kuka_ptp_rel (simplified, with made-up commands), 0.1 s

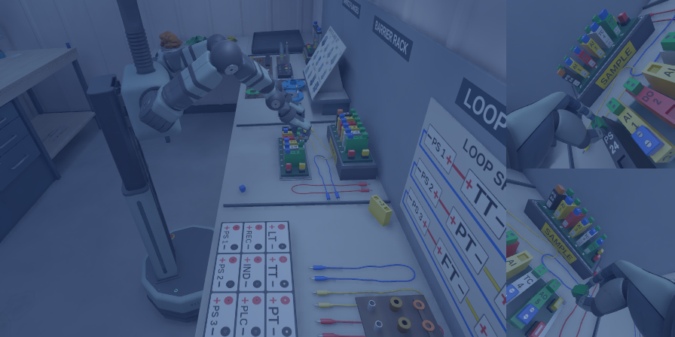R joints 133 22 28 105 41 10 2, 568 -235 163, 1 0 -100, 95 -32 1, 7, tips 13 25 104, 13 53 105, 6 38 52, -8 36 47. L joints 114 -14 15 68 6 -6 -6, 650 -3 101, 3 -2 -100, -94 33 -4, 8, tips 12 -24 105, 13 -51 105, 6 -37 52, -8 -36 46. Torso joints 787. Base. Camera 138 -1181 796, 19 78 -59, 96 -28 -7

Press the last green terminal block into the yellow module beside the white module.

R: PTP_REL {A1 -0.33, A2 -1.20, A3 0.41, A4 -0.55, A5 0.83, A6 -0.40, A7 0.60}
R: GRIP(0.0)
L: PTP_REL {A1 0.01, A2 -0.05, A3 0.01, A4 -0.03, A5 0.04, A6 -0.03, A7 0.03}
L: GRIP(0.0)
L: SET_thumb({thumb_x -0.2, thumb_y 2.3, thumb_z 0.2})
L: SET_index({index_x -0.1, index_y -3.1, index_z 1.0})
